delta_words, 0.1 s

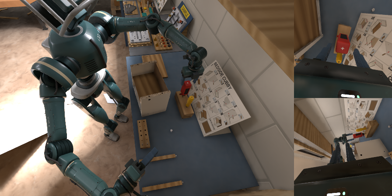R 33 560 104, 70 2 72, 0 100 -2, 18. L 261 656 530, 3 100 -1, 98 -2 18, 69. Base. Camera 1712, 1 85 53, 100 -1 0

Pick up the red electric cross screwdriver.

R right 0 L right 1 down 30
